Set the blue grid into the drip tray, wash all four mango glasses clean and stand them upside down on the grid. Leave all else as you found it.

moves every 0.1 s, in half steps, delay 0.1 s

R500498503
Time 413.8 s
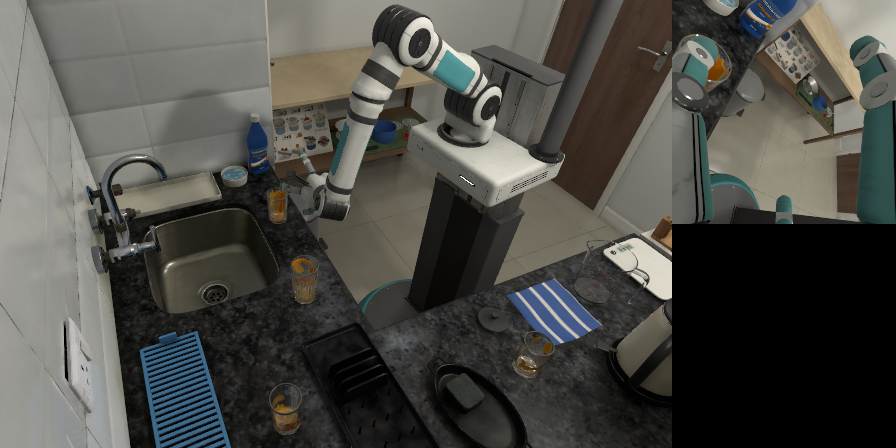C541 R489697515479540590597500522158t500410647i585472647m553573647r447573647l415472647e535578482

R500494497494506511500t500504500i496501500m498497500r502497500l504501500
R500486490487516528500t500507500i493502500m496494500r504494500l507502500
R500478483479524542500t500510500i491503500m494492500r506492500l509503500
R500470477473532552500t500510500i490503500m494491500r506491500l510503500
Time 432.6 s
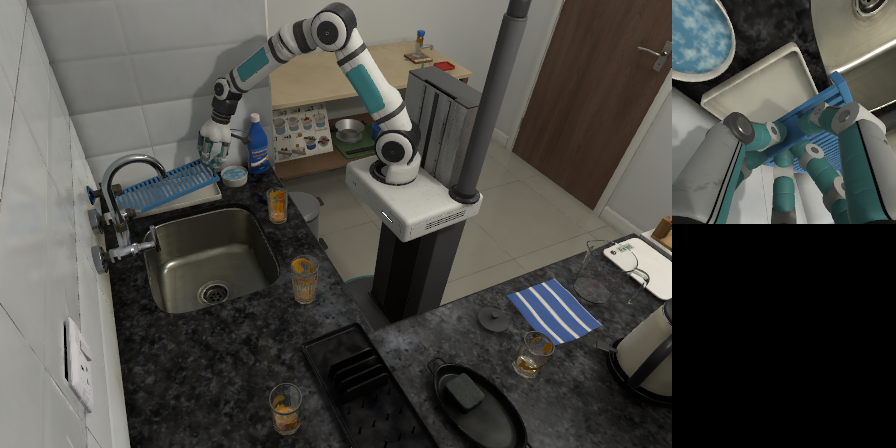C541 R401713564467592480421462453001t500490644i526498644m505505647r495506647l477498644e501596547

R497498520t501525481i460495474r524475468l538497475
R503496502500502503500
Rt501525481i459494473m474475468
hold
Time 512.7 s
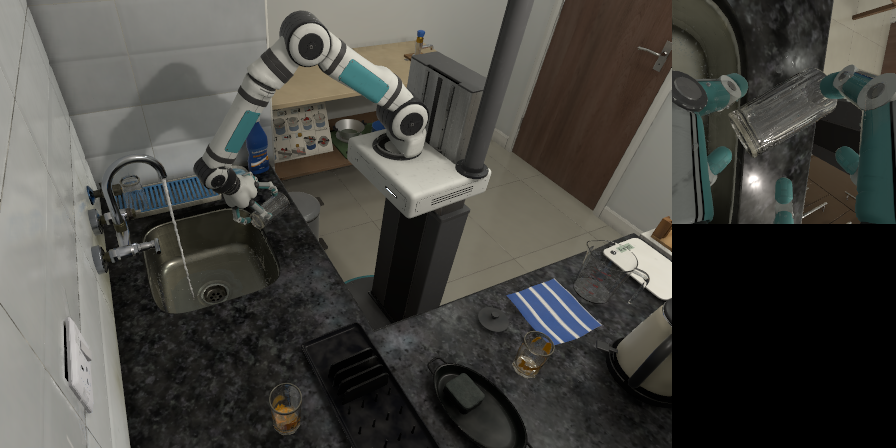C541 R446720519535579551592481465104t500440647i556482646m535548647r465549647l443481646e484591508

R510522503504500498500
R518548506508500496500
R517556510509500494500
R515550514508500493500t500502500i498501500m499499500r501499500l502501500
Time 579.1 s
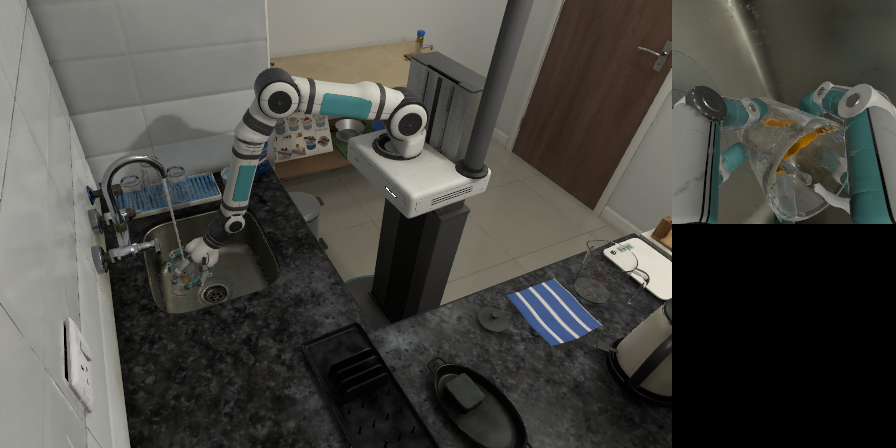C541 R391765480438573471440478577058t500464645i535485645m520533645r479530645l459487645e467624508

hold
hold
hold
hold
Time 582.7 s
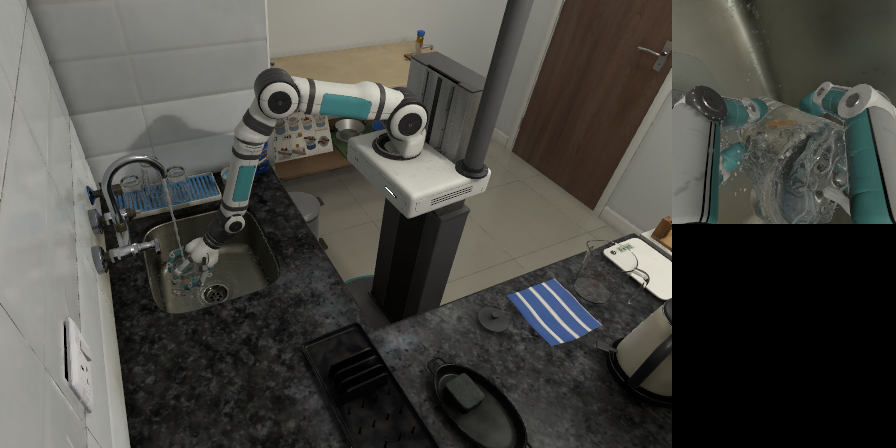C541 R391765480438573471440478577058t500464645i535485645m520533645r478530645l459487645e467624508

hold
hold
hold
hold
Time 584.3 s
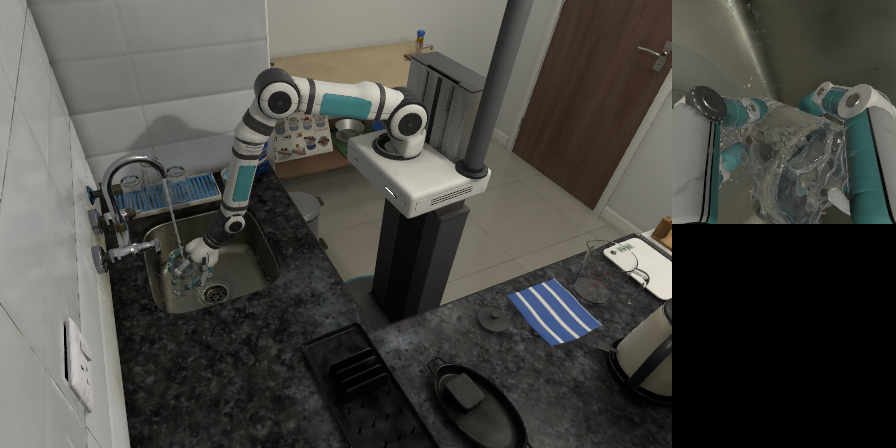C541 R391765480438573471440478577058t500464645i535485645m520533645r478530645l459487645e467624508

hold
hold
hold
hold
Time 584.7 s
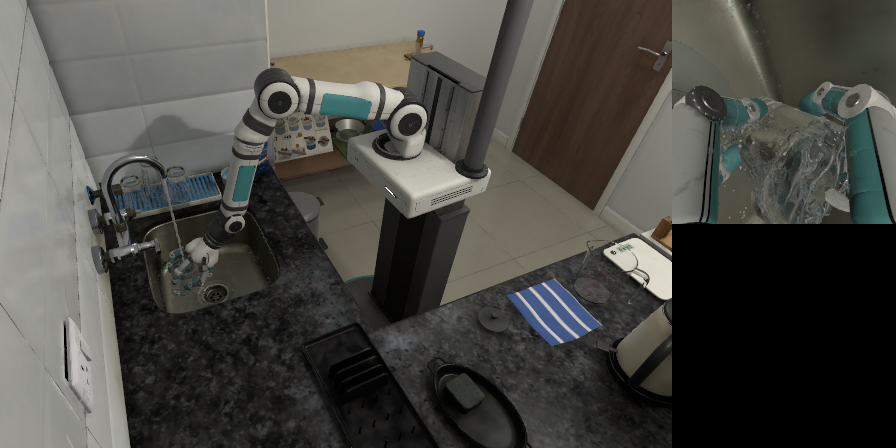C541 R391765480438573471440478577058t500464645i535485645m520533645r478530645l459487645e467624508

hold
hold
hold
hold
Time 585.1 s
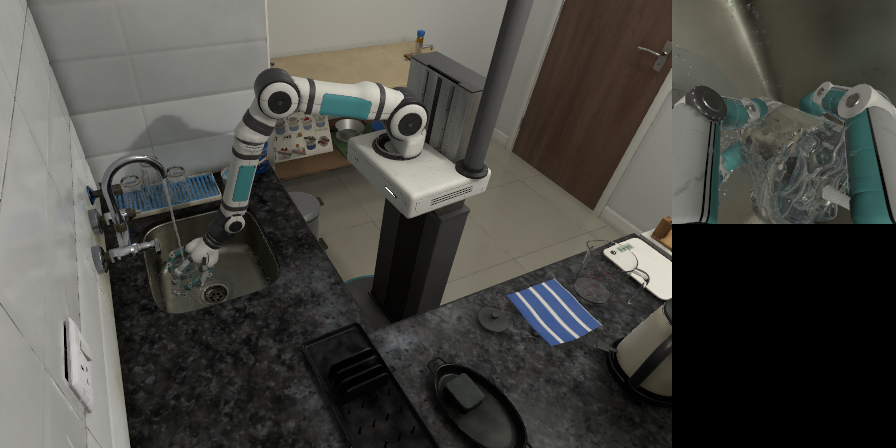C541 R391765480438573471440478577058t500464645i535485645m520533645r478530645l459487645e467624508

hold
hold
hold
hold
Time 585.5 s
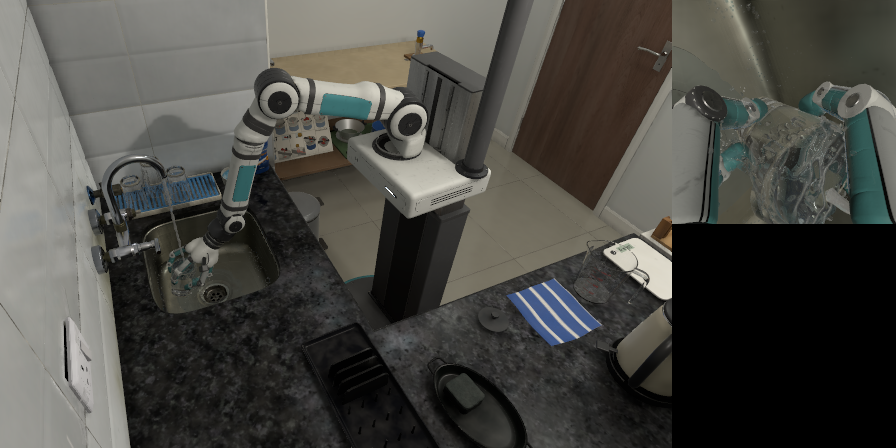C541 R391765480438573471440478577058t500464645i535485645m520533645r478530645l459487645e467624508

hold
hold
hold
hold
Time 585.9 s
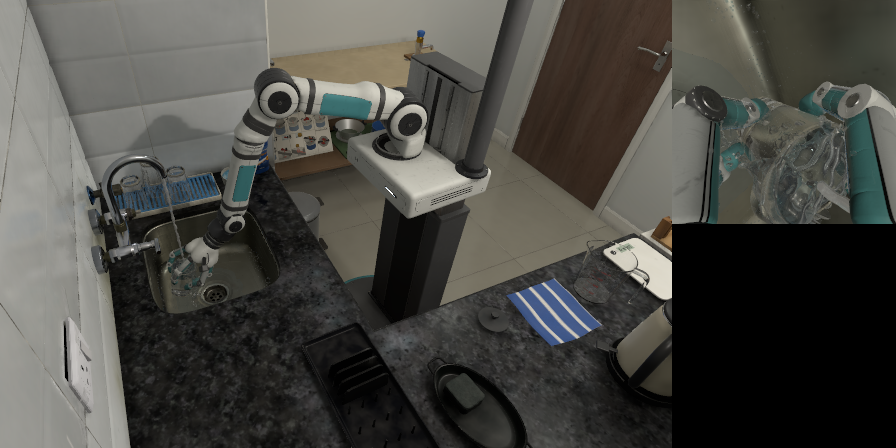C541 R391765480438573471440478577058t500464645i535485645m520533645r478530645l459487645e467624508

hold
hold
hold
hold
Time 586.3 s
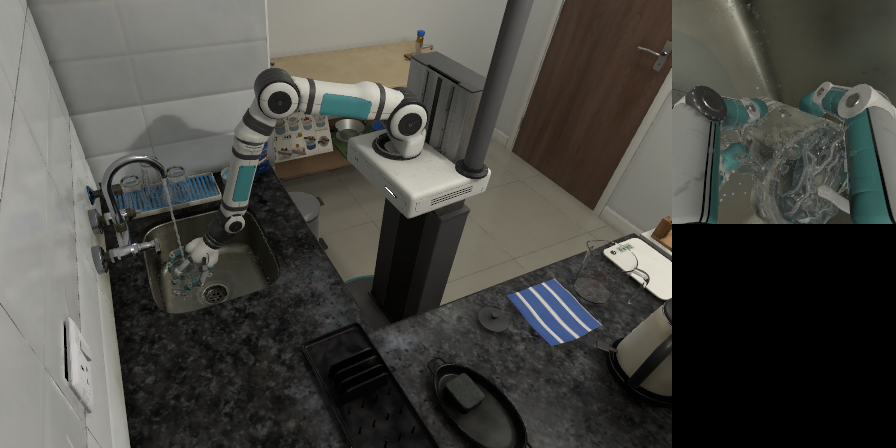C541 R391765480438573471440478577058t500464645i535485645m520533645r478530645l459487645e467624508

hold
hold
hold
hold
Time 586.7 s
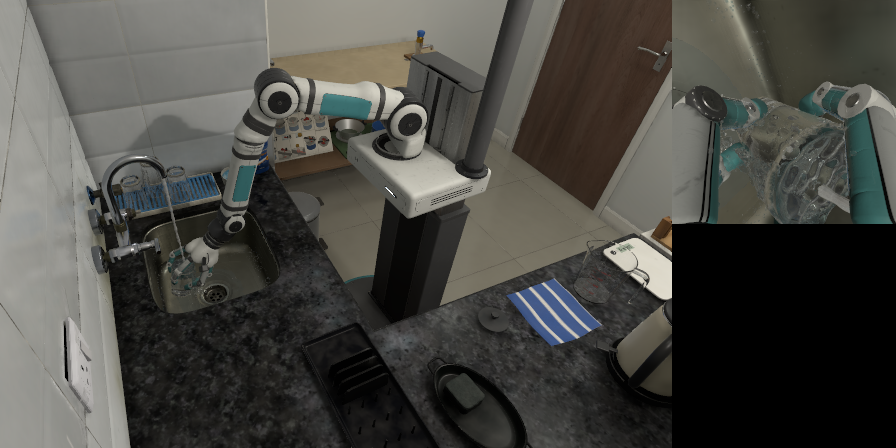C541 R391765480438573471440478577058t500464645i535485645m520533645r478530645l459487645e467624508

hold
R526484512
R549470524
R566456535502494504500
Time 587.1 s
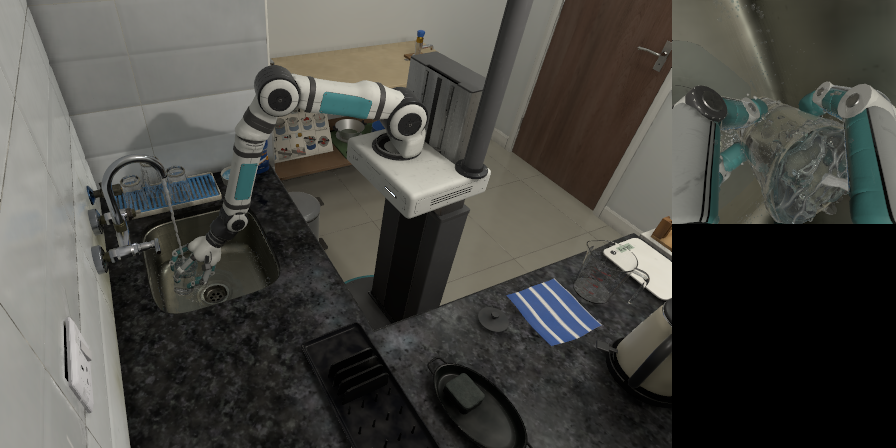C541 R394763482438573471439478577058t500464645i535485645m520533645r478530645l459487645e467623508

R571450535510486507500
R553456532522470514500
R528464526534454521500
R510472520541446525500
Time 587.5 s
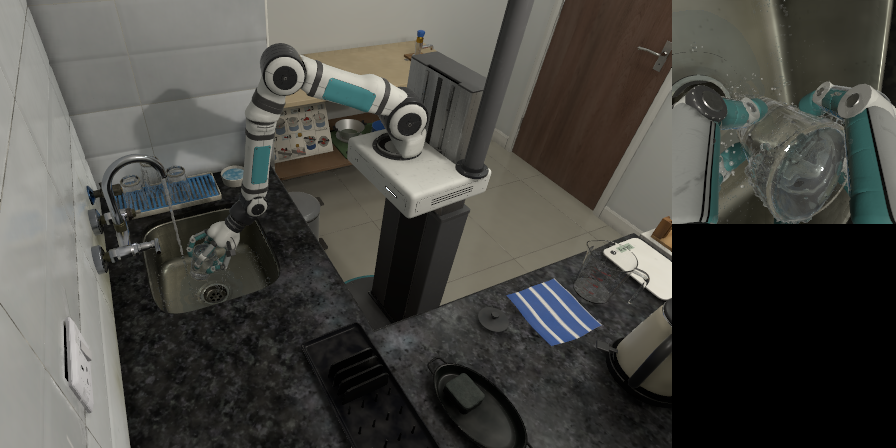C541 R407754489437571469430465562058t500464645i535485645m520533645r478530645l459487645e470611512

R502476517541444528500
R498478513540442530500
R495478514542444531500
R493480512542446534500
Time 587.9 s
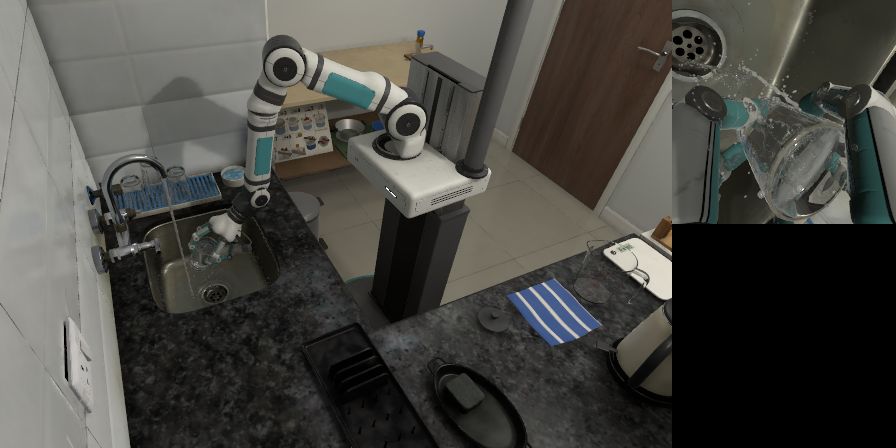C541 R407749492436568464424436514058t500464645i535485645m520533645r479530645l460487645e471608517

R494482511541446535500
R494482511541446535500
R494482511540448537500
R494484511539448541500
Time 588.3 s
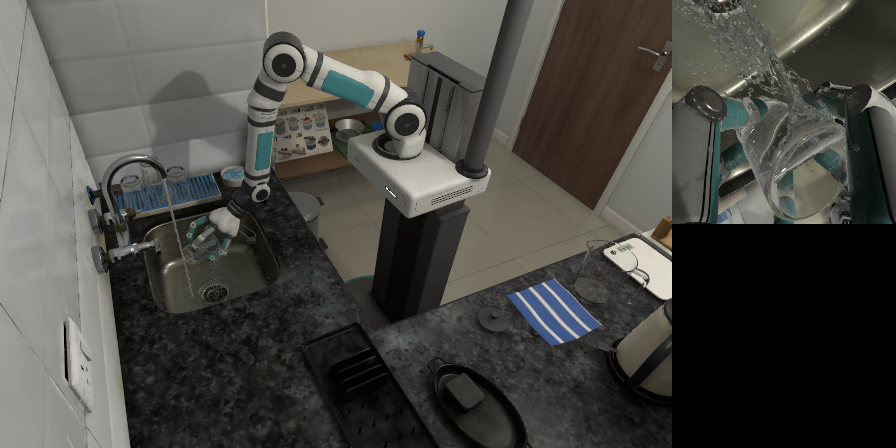C541 R405746494435563458448422464058t500464645i535485645m520533645r479530645l460487645e470607522

R497486510538450543500
R503486512538452543500
R507486510538452546500
R510486510539454549500
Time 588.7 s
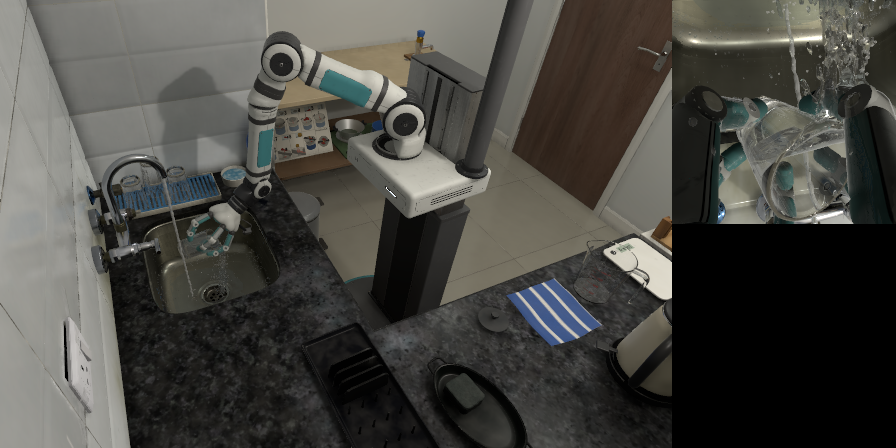C541 R404743496433555450494428430058t500464645i535485645m520533645r479530645l460487645e469609527

R513488510537456550500
R517490508536456552500
R516490505535458554500
R516488502534460555500
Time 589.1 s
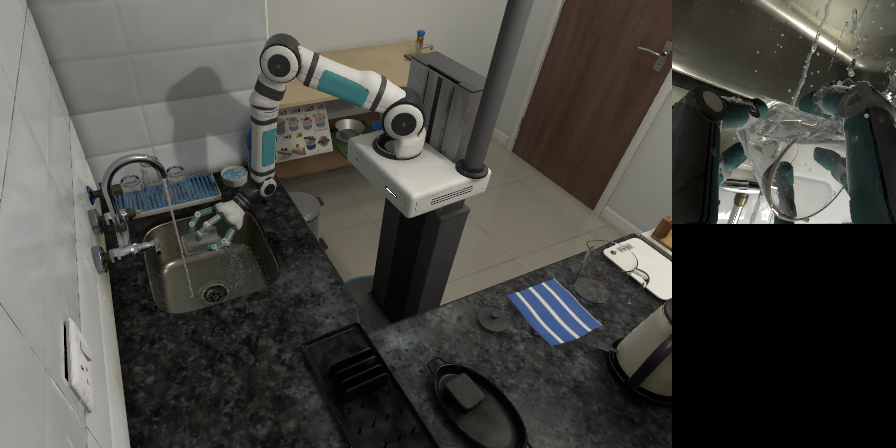C541 R407740497433544441543458420058t500464645i535485645m520533645r479530645l460487645e468612533

R516490502533462557500
R516492499533464560500
R516492499531468558500
R513492500527474550500
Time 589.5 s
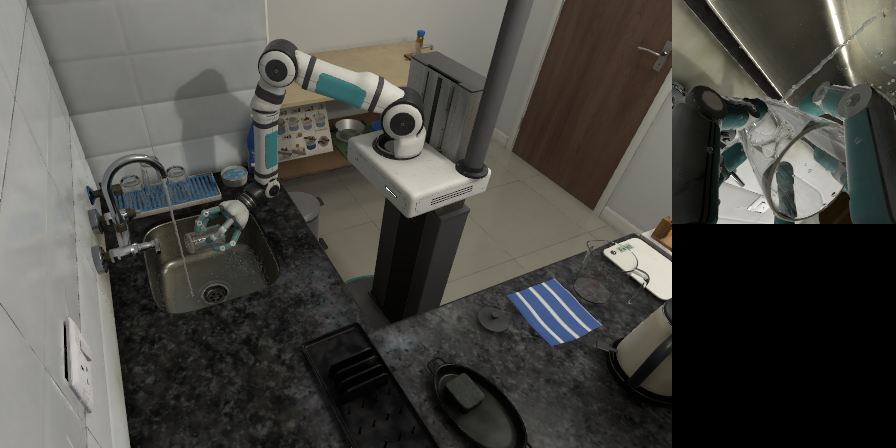C541 R410738497434531431573503432058t500464645i535485645m520533645r479530645l460487645e466617538

R512494501522480541500
R507496500512490524500
hold
R503498500499500502500
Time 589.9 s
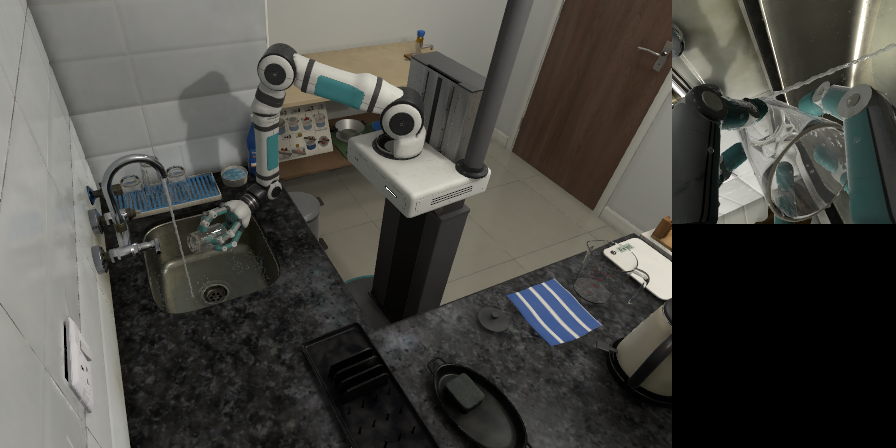C541 R412738497436525427576530443058t500464645i535485645m520533645r479530645l460487645e465621541

R503498500
hold
hold
hold
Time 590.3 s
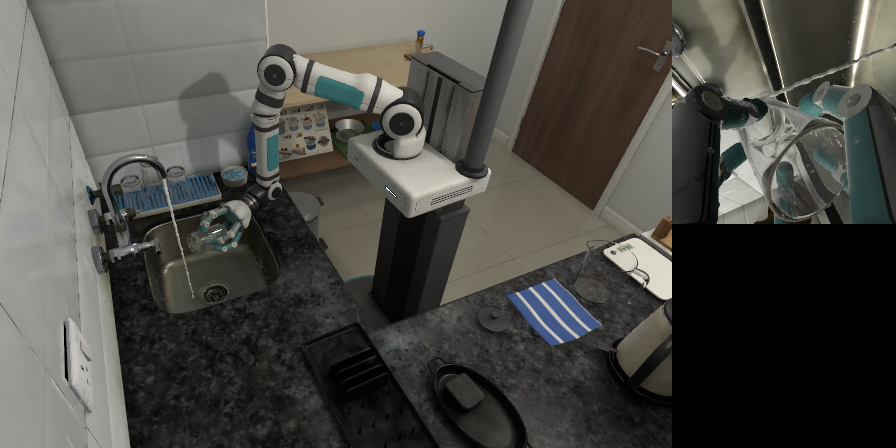C541 R412738497436524427576530443058t500464645i535485645m520533645r479530645l460487645e465622541

hold
hold
hold
R524480518505496494500
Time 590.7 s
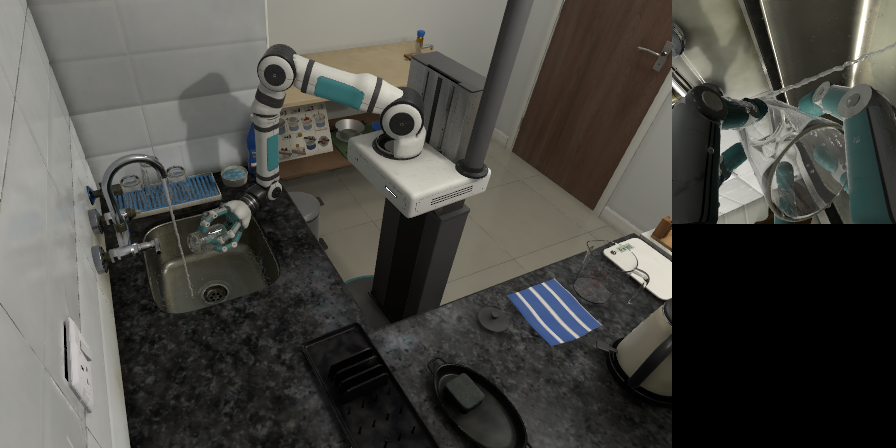C541 R412738497436524427576530443058t500464645i535485645m520533645r479530645l460487645e465622541

R549462539511494486500
R570450557514496481500
R585448566517494480500
R597452575519492482500
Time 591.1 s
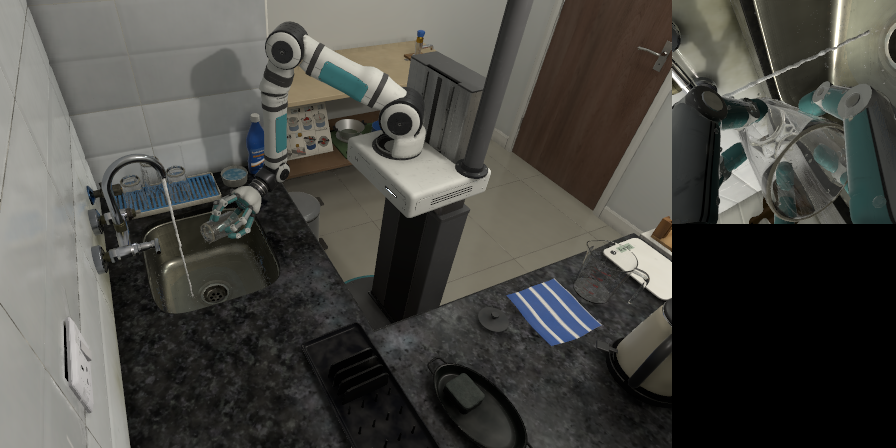C541 R423730506442537428581526448058t500464645i535485645m520533645r479530645l460487645e471609547

R600462577522490484500
R599480574524490488500
R591500565522492491500
R567522545515494494500
